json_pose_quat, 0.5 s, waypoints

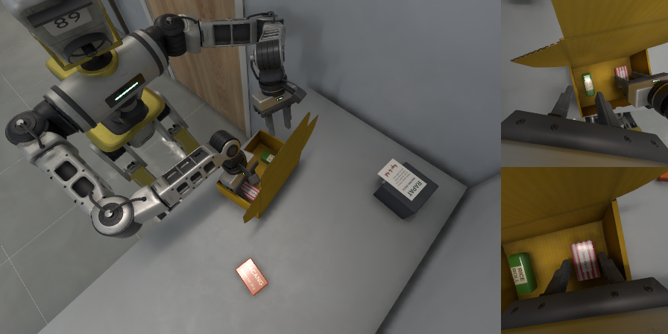R 472 55 36, 31 2 -95, 7 -100 0, 53. L 461 213 173, 31 -13 -94, -37 -93 0, 41. Base. Camera 683 -156 785, -31 32 -90, 77 63 -4
{"right": {"position": [0.472, 0.055, 0.036], "rotation": [0.005, -0.987, -0.032, -0.158], "gripper": 0.053}, "left": {"position": [0.461, 0.213, 0.173], "rotation": [0.033, 0.968, -0.184, 0.166], "gripper": 0.041}, "base": [0.000, 0.000, 0.000]}

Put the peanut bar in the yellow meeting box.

{"right": {"position": [0.471, 0.021, 0.141], "rotation": [0.005, -0.987, -0.033, -0.158], "gripper": 0.056}, "left": {"position": [0.480, 0.237, 0.214], "rotation": [0.061, 0.925, -0.338, 0.162], "gripper": 0.038}}
